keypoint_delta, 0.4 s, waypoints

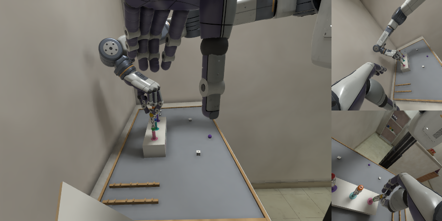R -66 221 535, 1 100 -2, 98 -2 -22, 12, tips 15 32 125, 24 59 126, 6 59 126, -10 40 66, -21 39 60. L 15 45 197, -11 97 23, 39 26 -88, 96, tips 15 12 123, 21 -106 124, 4 -106 125, -13 -107 122, -28 -104 102. Base. Camera 408, -3 39 92, 100 7 0

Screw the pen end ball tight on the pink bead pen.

R499499499511499501488500507t500506500i499494500m500496499l500500500 L500500500500500501500500501 B500500500
